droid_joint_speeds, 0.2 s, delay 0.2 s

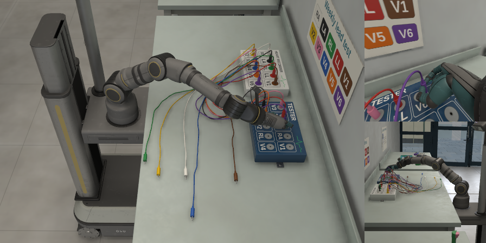R joints 20 44 -26 57 74 46 -6, 672 -242 934, 55 56 -62, 72 -69 1, 3, tips 16 28 91, 15 49 92, 5 38 54. Torso joints 358. Base. Camera 332 -1189 1917, -1 69 -72, 100 1 -1

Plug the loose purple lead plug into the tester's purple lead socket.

[0.01, -0.01, 0.06, 0.08, 0.08, -0.06, -0.12, 1.00, 0.000, 0.000, 0.000, 0.000, 0.000, 0.000, 0.000, 0.000, 0.000, 0.000, 0.000, 0.000, 0.00]
